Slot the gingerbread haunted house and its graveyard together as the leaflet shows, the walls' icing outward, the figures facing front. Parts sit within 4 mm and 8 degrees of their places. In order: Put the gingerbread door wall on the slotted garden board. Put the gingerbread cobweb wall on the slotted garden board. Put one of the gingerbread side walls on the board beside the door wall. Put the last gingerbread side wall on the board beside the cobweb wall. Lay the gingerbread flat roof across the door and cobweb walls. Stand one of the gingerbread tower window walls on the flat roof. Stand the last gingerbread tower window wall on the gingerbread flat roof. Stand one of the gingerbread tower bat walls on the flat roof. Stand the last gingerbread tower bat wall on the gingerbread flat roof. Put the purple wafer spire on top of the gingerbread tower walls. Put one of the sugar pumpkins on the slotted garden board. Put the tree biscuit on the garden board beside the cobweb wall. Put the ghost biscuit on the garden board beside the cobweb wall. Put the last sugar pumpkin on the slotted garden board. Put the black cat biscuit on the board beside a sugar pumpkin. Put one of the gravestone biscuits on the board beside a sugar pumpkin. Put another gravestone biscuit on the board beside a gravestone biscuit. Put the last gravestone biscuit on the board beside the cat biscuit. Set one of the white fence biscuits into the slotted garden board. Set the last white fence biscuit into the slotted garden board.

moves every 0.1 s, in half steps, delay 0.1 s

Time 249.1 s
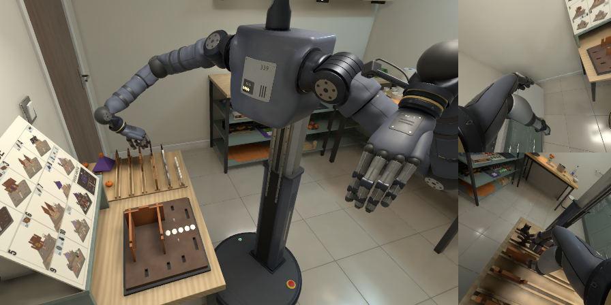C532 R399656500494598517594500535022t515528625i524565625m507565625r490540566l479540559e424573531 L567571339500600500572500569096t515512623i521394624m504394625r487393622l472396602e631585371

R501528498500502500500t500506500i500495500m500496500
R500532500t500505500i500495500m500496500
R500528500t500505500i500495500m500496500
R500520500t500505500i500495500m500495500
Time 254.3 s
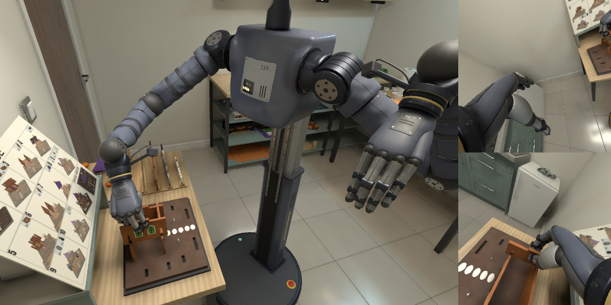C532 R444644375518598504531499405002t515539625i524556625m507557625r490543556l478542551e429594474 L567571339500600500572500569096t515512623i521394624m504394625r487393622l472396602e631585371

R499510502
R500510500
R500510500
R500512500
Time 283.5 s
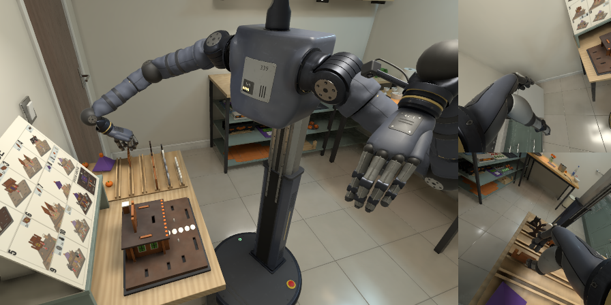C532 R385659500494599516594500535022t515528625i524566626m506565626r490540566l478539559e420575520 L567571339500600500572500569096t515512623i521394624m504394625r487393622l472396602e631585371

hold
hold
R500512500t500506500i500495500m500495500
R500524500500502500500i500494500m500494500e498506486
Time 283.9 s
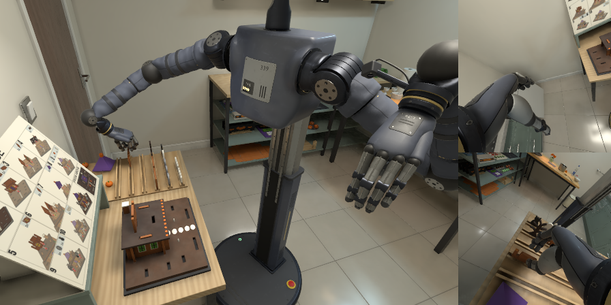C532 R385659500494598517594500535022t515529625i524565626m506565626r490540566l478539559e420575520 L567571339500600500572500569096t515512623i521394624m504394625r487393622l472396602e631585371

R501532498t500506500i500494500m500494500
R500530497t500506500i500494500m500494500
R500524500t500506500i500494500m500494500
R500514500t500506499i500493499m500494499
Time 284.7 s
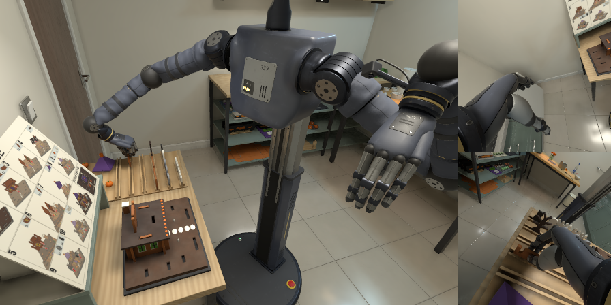C532 R385667500494598517594500534003t515537625i524555625m507556625r490540565l478539559e420579515 L567571339500600500572500569096t515512623i521394624m504394625r487393622l472396602e631585371

R500502500r500500497
Ri499493497r500500497l501501498
R500500500l501501498
R500488500r500500497l500500498
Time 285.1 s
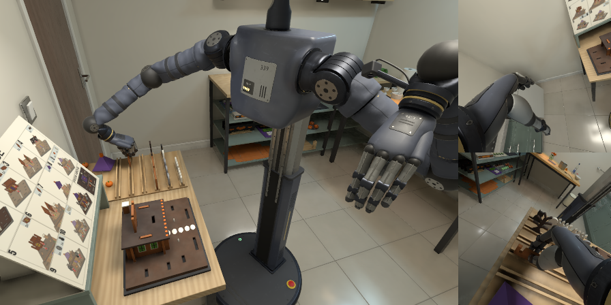C532 R385667500494598517594500534002t515538625i524555625m506556625r490540561l479540555e420579515 L567571339500600500572500569096t515512623i521394624m504394625r487393622l472396602e631585371

R501470498l500500498
R507448488t502514495r500501497l500500498
R516436469
R535444439r500501498l500501498
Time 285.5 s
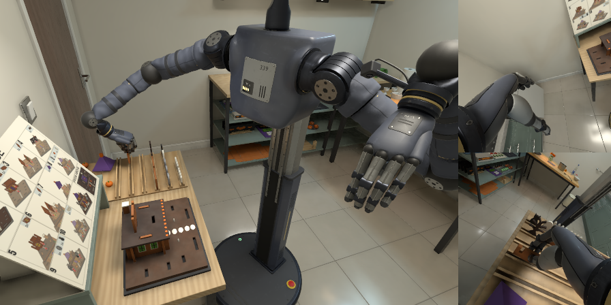C532 R386659498494598517594500534002t515538625i524555625m506556625r490540558l479540553e420576518 L567571339500600500572500569096t515512623i521394624m504394625r487393622l472396602e631585371

R550462412
R556474399
R556478394r500501499l500501499e492508461
R558478396e490508451
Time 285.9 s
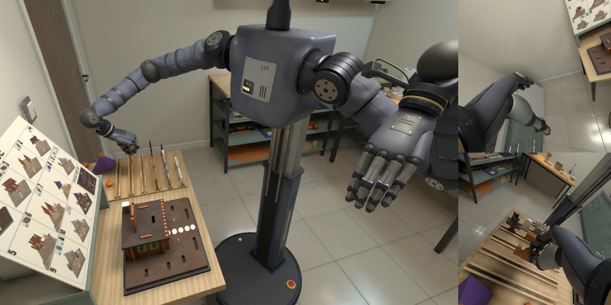C532 R396651479494598517594500534002t515538624i524555625m506556625r490541557l478541551e419574518 L567571339500600500572500569096t515512623i521394624m504394625r487393622l472396602e631585371

R557478397
R557480397r499502499
R557478397
R558478396
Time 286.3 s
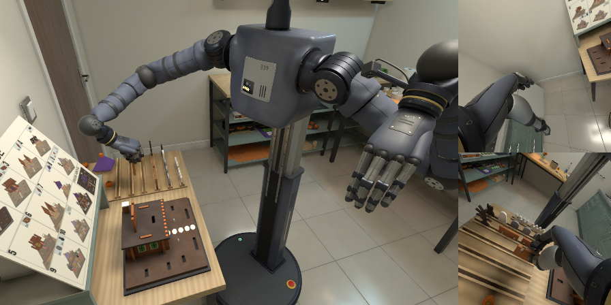C532 R411645454494598517594500534002t515538624i524555625m506556625r490543556l478542550e417578503 L567571339500600500572500569096t515512623i521394624m504394625r487393622l472396602e631585371

R558480396500502497500e496500421
R557480397e496492416
R556478399e505500415
R557478397e515506413
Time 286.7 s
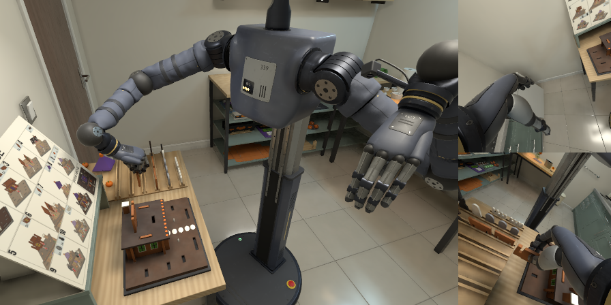C532 R422641434495598517594499534002t515538624i524555625m506556625r490543555l478542550e417578489 L567571339500600500572500569096t515512623i521394624m504394625r487393622l472396602e631585371

R558478396e521506408
R558480396e527502407
R557480397e531496405
R553486405500500500500
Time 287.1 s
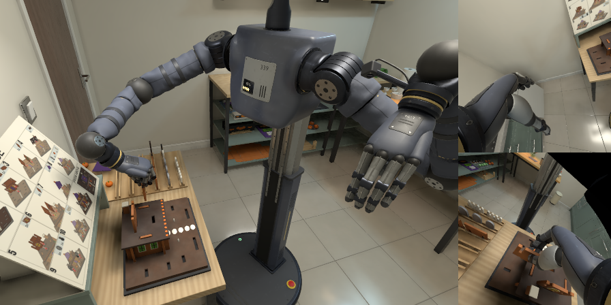C532 R436636408495598517594499534002t515538624i524555625m506556625r490543555l478542550e423579464 L567571339500600500572500569096t515512623i521394624m504394625r487393622l472396602e631585371

R549494414
R540506432e538490431
R527514452e528486448
R512520474e519494469
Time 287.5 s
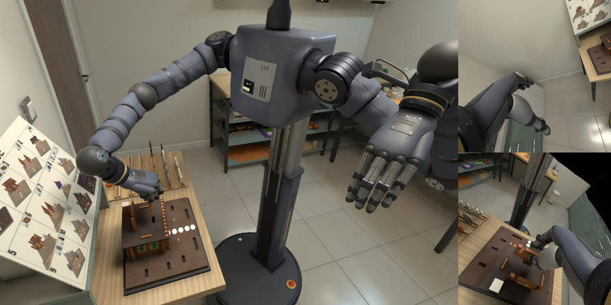C532 R444637394495598518594498534002t515538624i524555625m506556625r490543555l478542550e430578451 L567571339500600500572500569096t515512623i521394624m504394625r487393622l472396602e631585371

R505522491e513504487
R501516498
hold
hold
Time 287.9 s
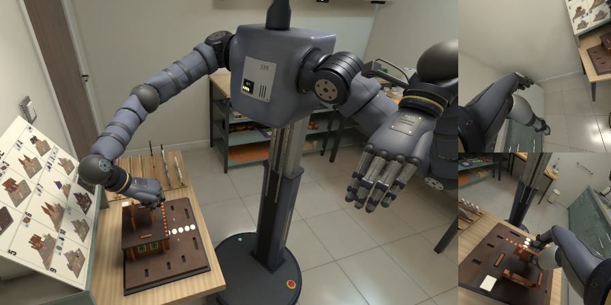C532 R445640391495598518594499533002t515538624i524555625m506556625r490543555l478542550e433577446 L567571339500600500572500569096t515512623i521394624m504394625r487393622l472396602e631585371

hold
R499502502
R499506502499502502500
R500510500497502500500
R500510500
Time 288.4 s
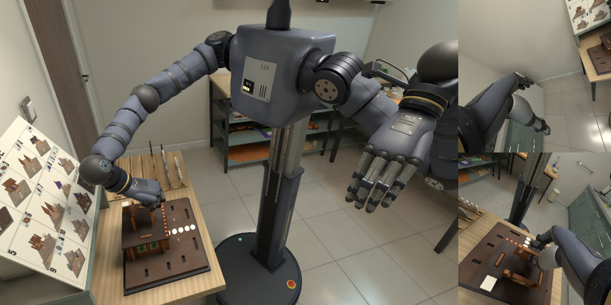C532 R445641391495598517595499533002t515538624i524555625m506556625r490543555l478542550e433578447 L567571339500600500572500569096t515512623i521394624m504394625r487393622l472396602e631585372

R500510500
R500512500
R500512500
R500510500
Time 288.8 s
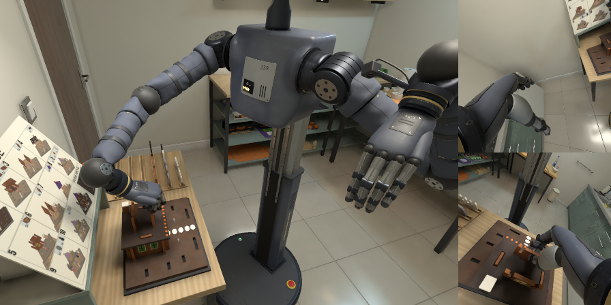C532 R445644391495599516594499533002t515538624i524555625m506556625r490543555l478542550e434579446 L567571339500600500572500569096t515512623i521394624m504394625r487393622l472396602e631585372

R500506500
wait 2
R500504500t502512496i498494498m500495498
Rt501505498i499497499m500498499
Rt500499500i500501500m500501500
R499502502t500498500i501502500m500502500
R499498502t500497500i500503500m500503500
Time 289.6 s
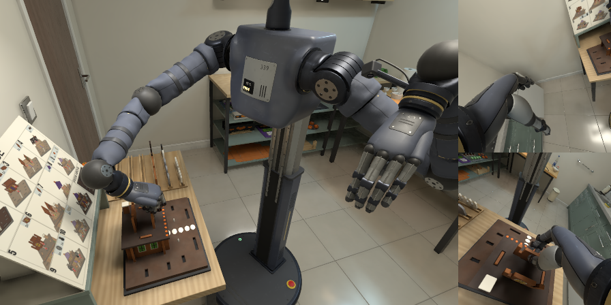C532 R445645391495599516594499533004t515537624i524556625m506556625r490543555l478542550e435579446 L567571339500600500572500569096t515512623i521394624m504394625r487393622l472396602e631585372

R500492500t500496500i500504500m500504500
R500476500t500492500i500507500m500507500r500498504l500498503
R499462504t500494500i500506500m500506500l500499503
R494448528497500500500r500498507l501498505
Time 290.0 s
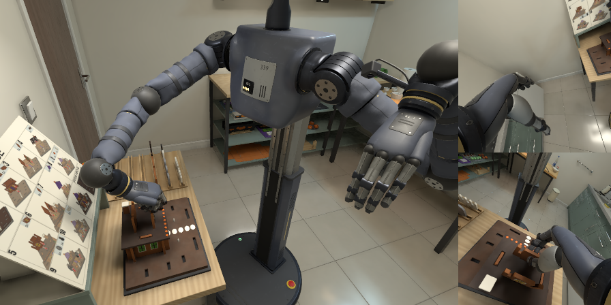C532 R445643391495599516594499533014t515532625i524561625m506561625r490543556l478541551e434579447 L567571339500600500572500569096t515512623i521394624m504394625r487393622l472396602e631585371

R486448557r500500504l501499503
R475480592494500498500r500500504e442498602
R469520615494498495500l500500502e450508620
R466540626494498495500r500500502e462514627
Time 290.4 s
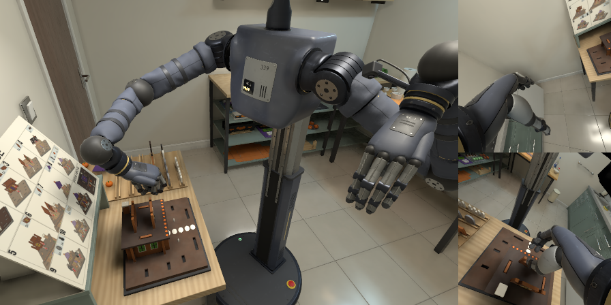C532 R442634402495599513594500533021t515529624i524565625m506565625r490541563l478540556e424577461 L567571339500600500572500569096t515512623i521394624m504394625r487393622l472396602e631585372

R467546624492500497500r500500502l500500502e473512626
R467546621492500497500e485506625
R470546621494500498500r500499501l501500502e494500619
R469546622494500498500e500492614
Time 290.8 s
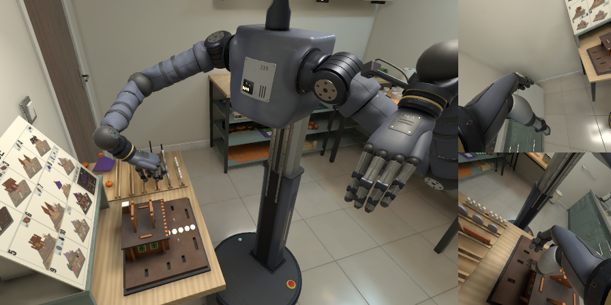C532 R434645432497600507594500534022t515528624i524565625m506565625r490541566l478539558e417579496 L567571339500600500572500569096t515512623i521394624m504394625r487393622l472396602e631585371

R467546621494498495500
R469544612494498495500
R475544597494500498500
R484540563
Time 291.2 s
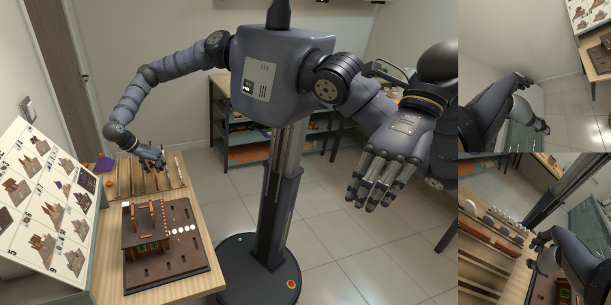C532 R427655457500600501594500534022t515528624i524565625m506565625r490540566l479539560e419576516 L567571339500600500572500569096t515512623i521394624m504394625r487393622l472396602e631585371

R491534531
R497520510
R500506500500500500500
hold
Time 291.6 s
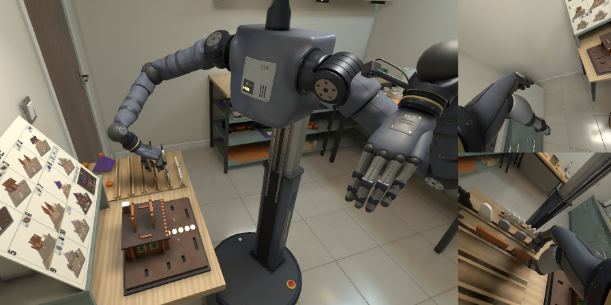C532 R426661464500600501594500534022t515528624i524565625m506565625r490540566l479539560e420577518 L567571339500600500572500569096t515512623i521394624m504394625r487393622l472396602e631585371

R500500500
Rt500505500i500496500m500496500
R500512500i500495500m500495500
R501524498t500505500i500495500m500495500
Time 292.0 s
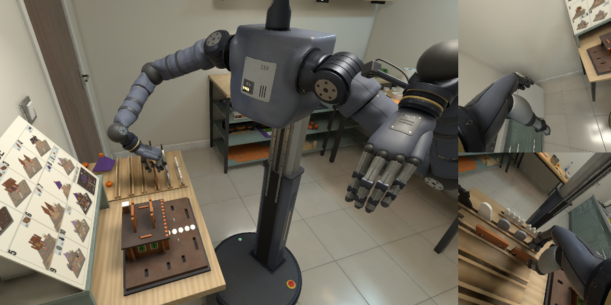C532 R426661464500600500594500534020t515529625i524564625m506564625r490540566l479539560e420577518 L567571339500600500572500569096t515512623i521394624m504394625r487393622l472396602e631585371

R501530498500498500500t500505500i500495500m500495500
R500530500t500505500i500495500m500495500
R500524500t500505500i500494500m500495500
R500514500t500505500i500494500m500494500
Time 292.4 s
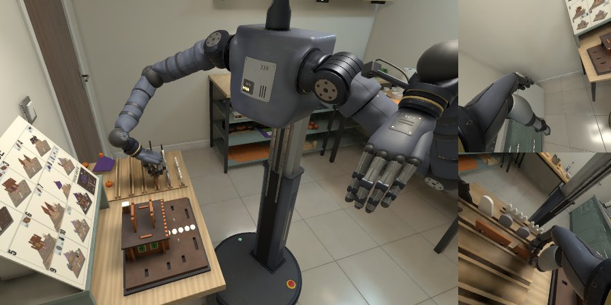C532 R426667464500600500594500535005t515536625i524557626m506557626r490540566l479539560e421581516 L567571339500600500572500569096t515512623i521394624m504394625r487393622l472396602e631585371

R500508500t500503499i499498499m500498499
Rt501509497i498497498m500498498r500500498l500500499
Rt501514494i498496497m500496497r500500497l500500497
Rt501514495i499494498r500500497
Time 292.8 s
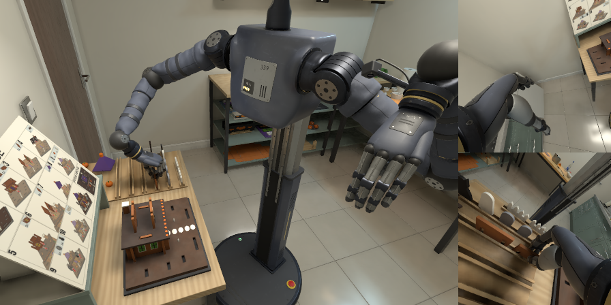C532 R426669464500600500594500535004t515537625i524555626m506555625r490540566l479539559e421581515 L567571339500600500572500569096t515512623i521394624m504394625r487393622l472396602e631585371

Ri499493497m499493497r500500497l501501497
Rr500500497
R500498500i498493498r500500497l501501498
R500484500r500500497l500500498
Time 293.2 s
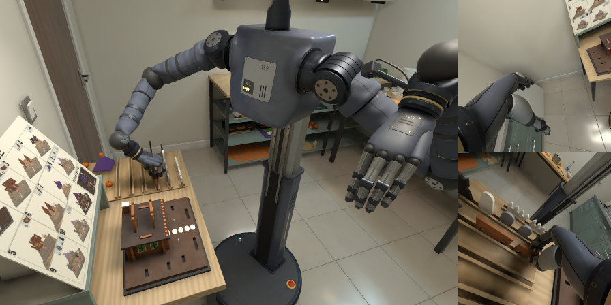C532 R426669464500600500594500535002t515538624i524555625m506555625r490540561l479540555e421581515 L567571339500600500572500569096t515512623i521394624m504394625r487393622l472396602e631585371

R500466497500502500500
R503442482500510500500r500501497l500500498
R507426462500522500500e489470507
R511424433500538500500e488476493
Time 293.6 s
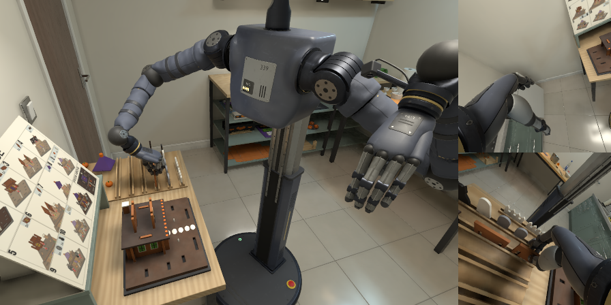C532 R426659461500600500595500530002t515538624i523555626m506555625r490541558l479541553e420576517 L567571339500600500572500569096t515512623i521394624m504394625r487393622l472396602e631585371

R517430407500552500500r500501499l500501499
R519434393500560500500
R520436392500562500500
R522438393498562499500m500494497r500501499l500500499
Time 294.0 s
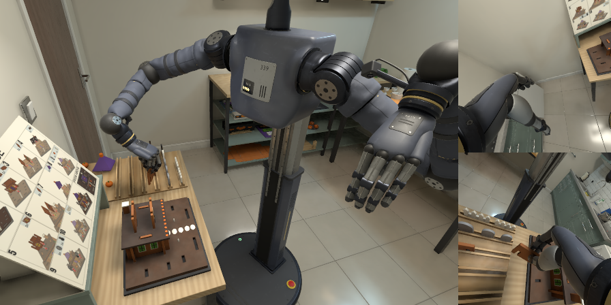C532 R429646444499600500600501497002t515538624i523555626m506555625r490541557l478541552e418575514 L567571339500600500572500569096t515512623i521394624m504394625r487393622l472396602e631585371

R520438392498560499500
R519436393498560499500e489490461
R519438391500562500500
R520446389500564500500
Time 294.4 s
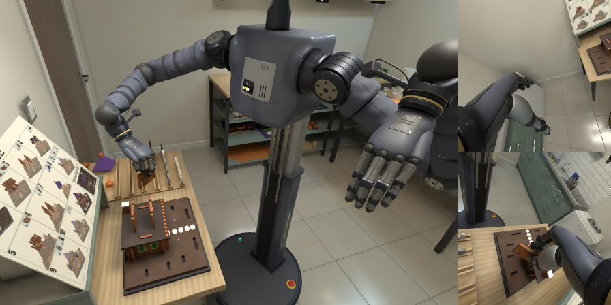C532 R434632420500600501588500453002t515538624i523555626m506555625r490542556l478541551e416574506 L567571339500600500572500569096t515512623i521394624m504394625r487393622l472396602e631585371

R520458389497564500500
R522476393497560500500
R520494402499556502500
R514506420499546502500
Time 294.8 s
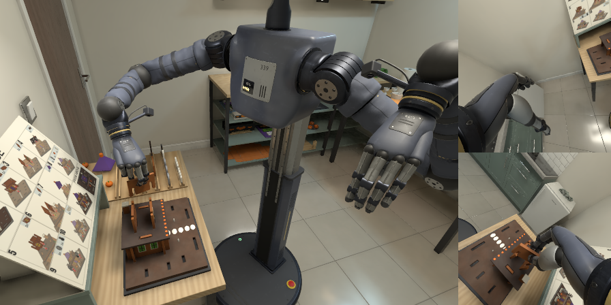C532 R438623397501600501558500418002t515538624i523555626m506555625r490542556l478541551e415574493 L567571339500600500572500569096t515512623i521394624m504394625r487393622l472396602e631585371

R510512442497534500500
R506522466499520502500e506508476
R501526488499510502500e503506490
R500516497
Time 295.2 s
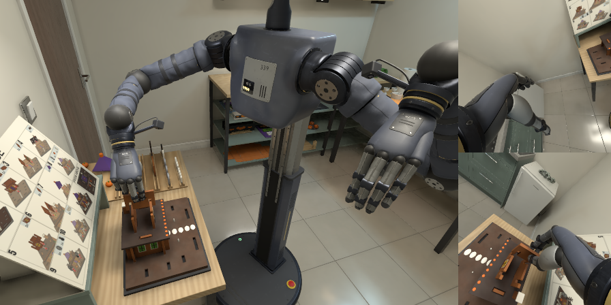C532 R441625383501600500535500406002t515538624i523555626m506555625r490542556l478541551e417576483 L567571339500600500572500569096t515512623i521394624m504394625r487393622l472396602e631585371

hold
hold
hold
R499504502
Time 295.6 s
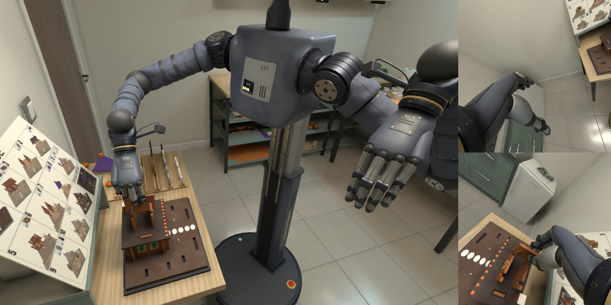C532 R441627383501600500533499406002t515538624i523555626m506555625r490542556l478541551e417576483 L567571339500600500572500569096t515512623i521394624m504394625r487393622l472396602e631585371

R499508502498498499500
R496510502495498496500
R496510502
R498512503
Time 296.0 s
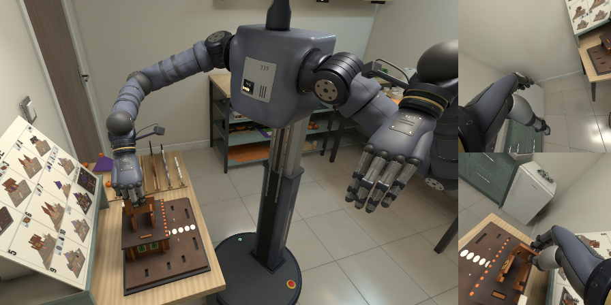C532 R441629383502600497534497406002t515538624i523555626m506555625r490542556l478541551e417578485 L567571339500600500572500569096t515512623i521394624m504394625r487393622l472396602e631585371

R500512500
R500512500
R502510501
R502510501
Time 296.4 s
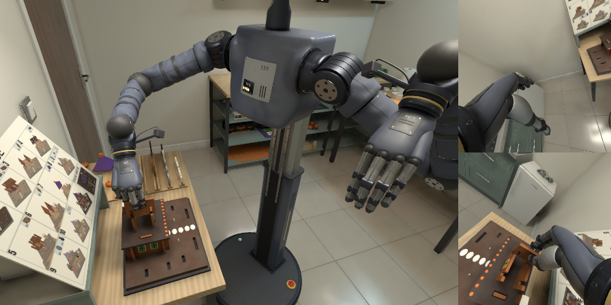C532 R441632383502600498534497406002t515538624i523555626m506555625r490542556l478541551e418579485 L567571339500600500572500569096t515512623i521394624m504394625r487393622l472396602e631585371

R500512500
R500512500
R500510500
R500510500
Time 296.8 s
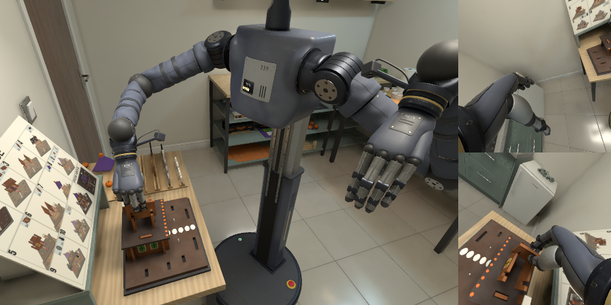C532 R441634383502600498534497406002t515538624i523555626m506555625r490542556l478541551e418580485 L567571339500600500572500569096t515512623i521394624m504394625r487393622l472396602e631585371

R500512500
R500512500
R500510500
R500510500
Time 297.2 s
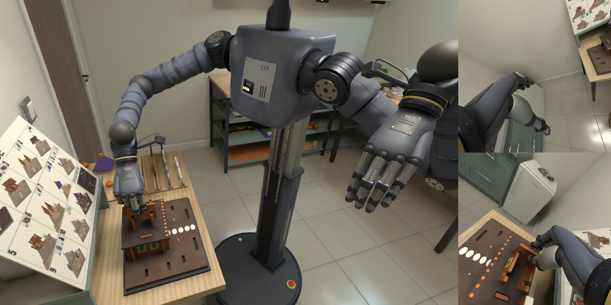C532 R441637383502600498534497406002t515538624i523555626m506555625r490542556l478541551e419581484 L567571339500600500572500569096t515512623i521394624m504394625r487393622l472396602e631585371

R500512500
R500512500
R500510500
R500510500
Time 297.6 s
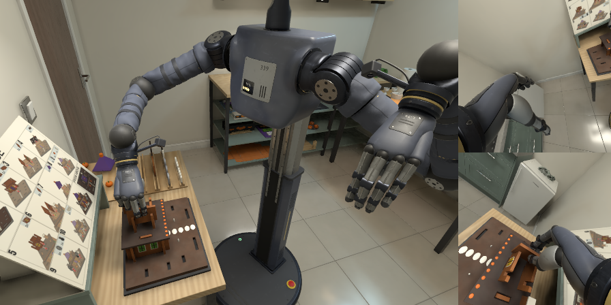C532 R441639383502600498534497406002t515538624i523555626m506555625r490542556l478541551e419582484 L567571339500600500572500569096t515512623i521394624m504394625r487393622l472396602e631585371

R500512500
R502512501
R500512503
R499510502
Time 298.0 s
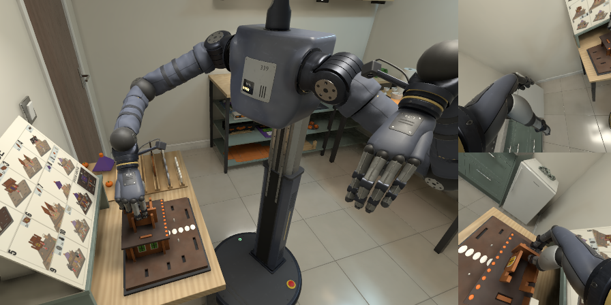C532 R441642383502600498534497406002t515538624i523555626m506555625r490542556l478541551e420583484 L567571339500600500572500569096t515512623i521394624m504394625r487393622l472396602e631585371

R500510500
R500512500
R500512500
R500510500
